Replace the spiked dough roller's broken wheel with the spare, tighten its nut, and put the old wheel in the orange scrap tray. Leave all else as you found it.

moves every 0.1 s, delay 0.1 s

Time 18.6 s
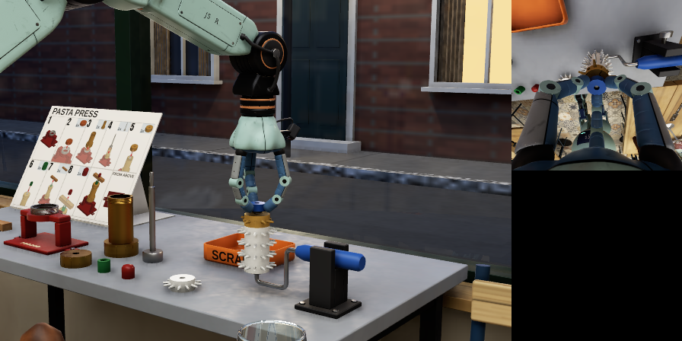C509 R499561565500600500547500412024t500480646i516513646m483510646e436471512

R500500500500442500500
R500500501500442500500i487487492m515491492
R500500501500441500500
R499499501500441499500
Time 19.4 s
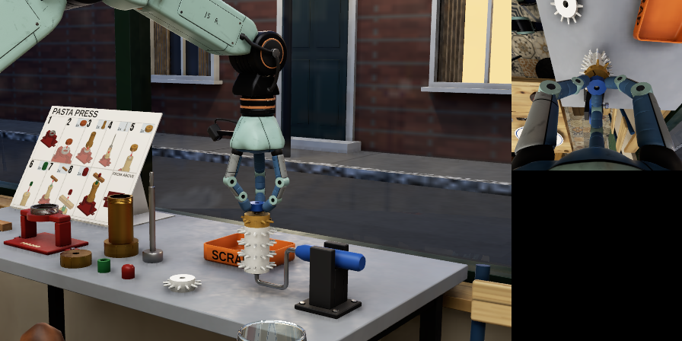C509 R499561565500600500578500563024t500480646i516513646m484509646e436471512

R499500500500442500500
R499499500500441500500i488486492m516492492
R499500500500442500500
R498500499500442499500
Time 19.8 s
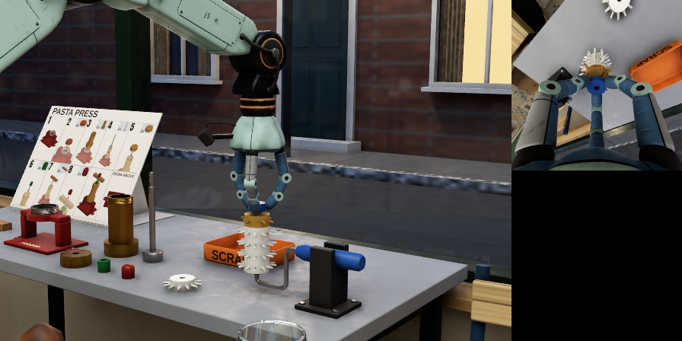C509 R499561565500600500502500600024t500480646i516512646m484510646e436471512

R499500499500441499500
R499499499499442500500
R499499499499442500500
R499500499500442499500
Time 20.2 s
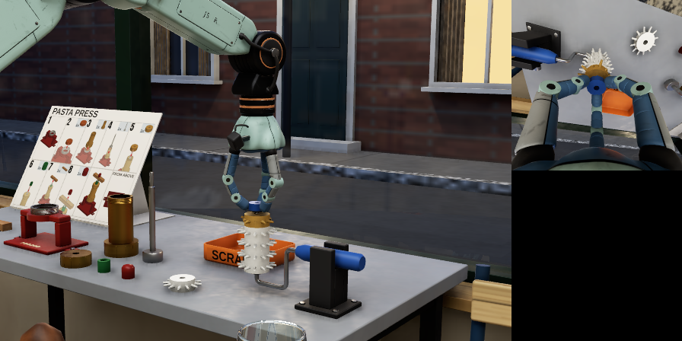C509 R499561565500600500424500565024t500480646i516512646m484510646e436471512

R500500499500442499500
R500499499499442500500
R500499499499442500500
R500500499500447499500
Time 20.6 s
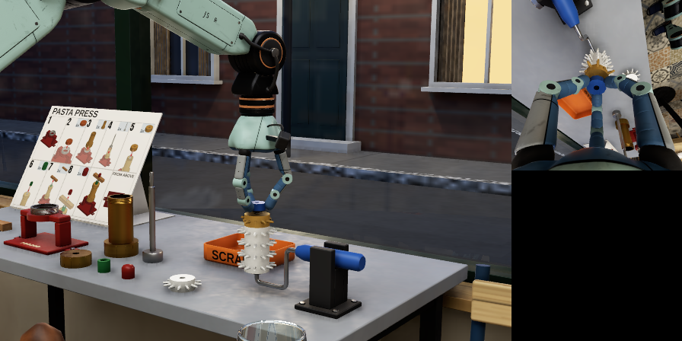C509 R499561565500600500402500483024t500479646i516512646m484510646e436471512

R500500499500467499500
R501500499500488500500
hold
hold
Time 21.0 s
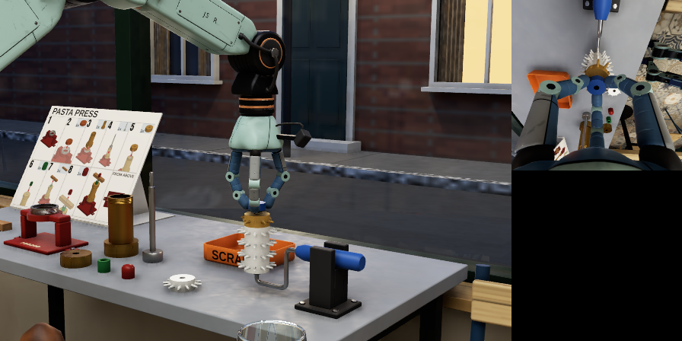C509 R499561565500600500411500454024t500479646i516512646m484510646e436470512

R501500499500502500500t500510496i490491494m511494494
R501500500500506500500t500504498i497497498m504498498
R501499499500515500500t500499500i501500500m499500500
R500500499500526500500t500497500i503501500m497501500
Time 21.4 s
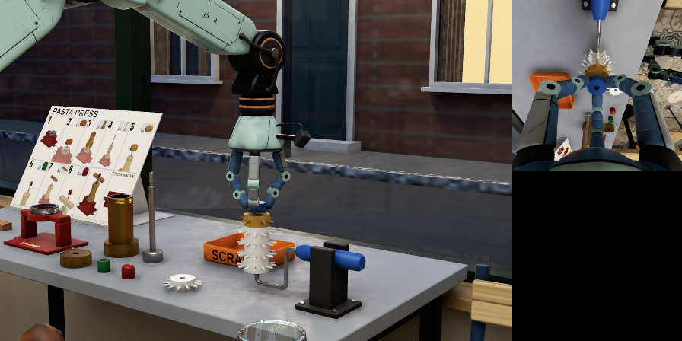C509 R499561565500600500408500460025t500479646i517512646m484511646e436470512

R500500499500540500500t500495500i504502500m496502500
R500500500500551501500t500495500i505502500m494502500
R500500501500555501500t500497500i504501500m494502500
R500500500500557500500m497501500
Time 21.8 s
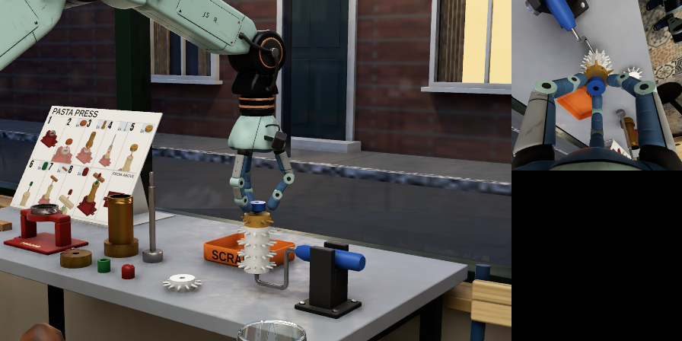C509 R499560565500600500405500532037t500473646i522514646m478513647e436470512

R500500500500557500500
R500500500500557500500
R500500500500556501500
R500500500501556501500
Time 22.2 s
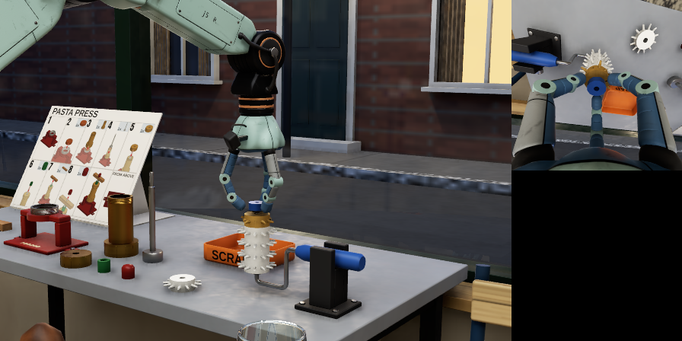C509 R499560565500600500462500593038t500473646i523514646m476514647e436470512

R500500500501557500500
R500500500500557500500
R500500500500557501500
R500500500500556501500
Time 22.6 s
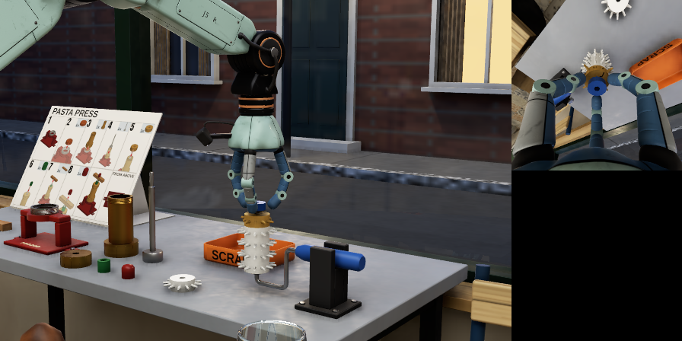C509 R499560565500600500536500593038t500473646i523514646m476514647e436470512

R500500500500556500500
R500500500500556500500
R500500500501557500500
R500500500501557500500
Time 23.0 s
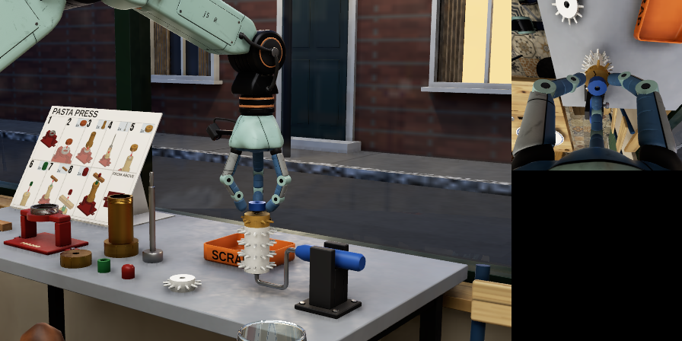C509 R499560565500600499594500535038t500473646i523514646m476514647e436471512

R500500500500557501500
R500500500500557501500
R500500500500557500500
R500500500500556500500
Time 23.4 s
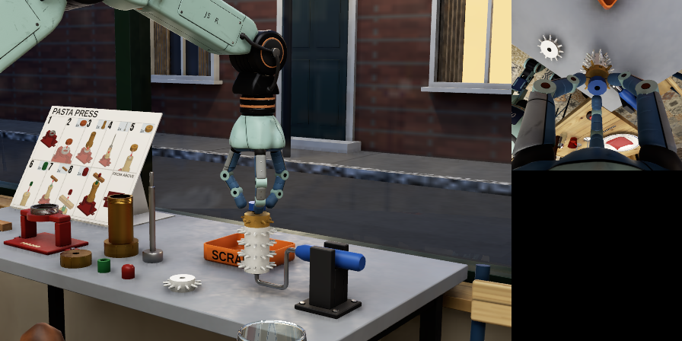C509 R499560565500600499581500442038t500473646i523514646m476514647e436471512

R500500500501556500500
R500500500501556500500
R500500500500556500500
R500500500500556501500
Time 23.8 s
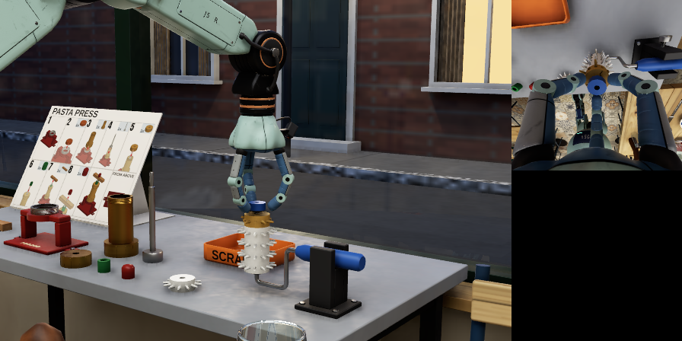C509 R499560565500600500510500401038t500473646i523514646m476514647e436471512

R500500500500557501500
R500500500500553500500
R500500500500533500500
R500500500500511500500
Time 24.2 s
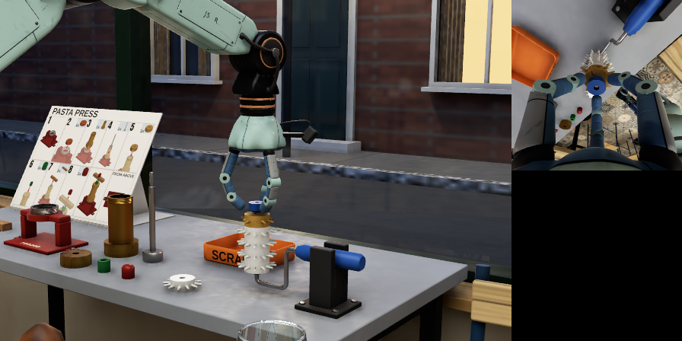C509 R499560565500600500443500418038t500473646i523514646m476514647e436470512

hold
hold
R500500500500498500500t500505500i497497500m504498500
R500500500500497500500
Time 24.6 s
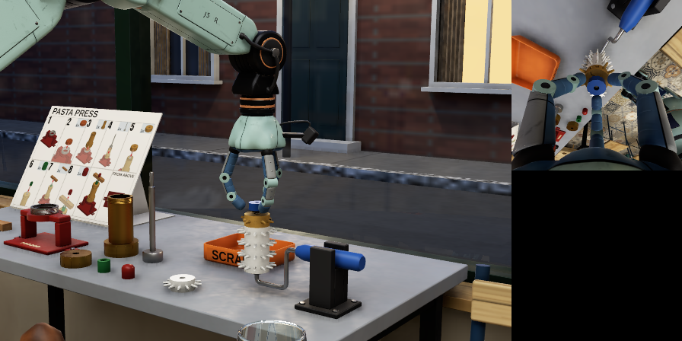C509 R499560565500600500443500418037t500474646i523514646m477513647e436470512

R500500500500497500500m504498500
R500500500500496500500t500505500i496498500m504497500
R500500500500492500500m504497500
R500500500500485500500t500499500i496498500m504497500
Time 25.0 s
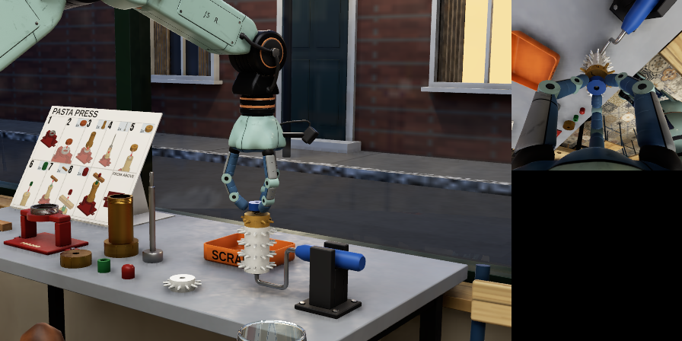C509 R499560565500600500447500415027t500479647i519511646m481511647e436471512

R500500500500468500500t500502499i499499499m502499499
R500500500500452500500t500507497i494495497m508497496
R500500500500445499500t500513495i488491494m514494493
R500500500500443499500t500515494i485489492m517492491
